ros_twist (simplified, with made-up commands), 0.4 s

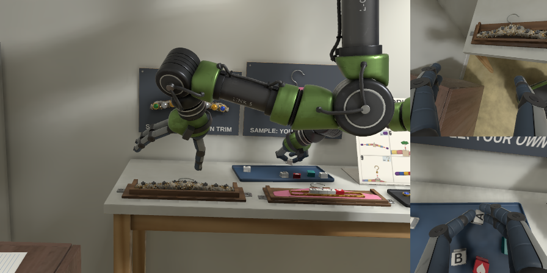R 541 -250 54, 61 -49 -62, -53 -84 14, 9, tips 0 -14 145, 12 10 145, -12 15 147. L 415 339 169, 65 -2 -76, -45 -82 -36, 126, tips 0 75 145, 12 -74 147, -12 -74 147. Base. Camera -402 922 422, 75 -63 -20, -64 -77 4

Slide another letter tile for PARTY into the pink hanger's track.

right_twist: {linear: {x: -0.044, y: 0.047, z: 0.034}, angular: {x: 0.37, y: -0.47, z: -0.26}}
right_gripper: {position: 0.000}
right_thumb: {thumb_x: 0.000, thumb_y: 0.000, thumb_z: 0.000}
right_index: {index_x: 0.000, index_y: 0.000, index_z: 0.000}
right_middle: {middle_x: 0.000, middle_y: 0.000, middle_z: 0.000}
left_twist: {linear: {x: -0.001, y: 0.000, z: 0.000}, angular: {x: 0.00, y: 0.00, z: 0.00}}
left_gripper: {position: 0.126}
left_thumb: {thumb_x: 0.000, thumb_y: 0.000, thumb_z: 0.000}
left_index: {index_x: 0.000, index_y: 0.000, index_z: 0.000}
left_middle: {middle_x: 0.000, middle_y: 0.000, middle_z: 0.000}
cmd_vel: {linear: {x: 0.000, y: 0.000}, angular: {z: 0.000}}
